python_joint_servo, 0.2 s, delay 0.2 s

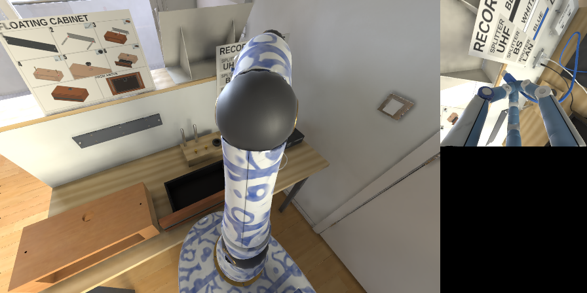R joints -8 7 -56 98 -130 -39 -57, 530 -319 1256, 77 -21 -60, -57 19 -80, 0, tips 0 -3 145, 7 4 146, -7 4 146. Torso joints 545. Base. Camera 5 107 1567, 55 -37 -75, -55 -83 0
arm.servo_j([-0.136, 0.116, -0.978, 1.709, -2.274, -0.689, -0.993])
arm.gripper.move(0.000)
arm.move_thumb(0.000, -0.003, 0.145)
arm.move_index(0.007, 0.004, 0.146)
arm.move_middle(-0.007, 0.004, 0.146)
torso.move(0.545)
base.move(0.000, 0.000, 0.000)

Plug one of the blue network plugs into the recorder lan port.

arm.servo_j([-0.033, 0.233, -0.911, 1.786, -2.163, -0.800, -1.233])
arm.gripper.move(0.042)
arm.move_thumb(0.000, 0.023, 0.125)
arm.move_index(-0.027, -0.016, 0.113)
arm.move_middle(0.027, -0.016, 0.113)
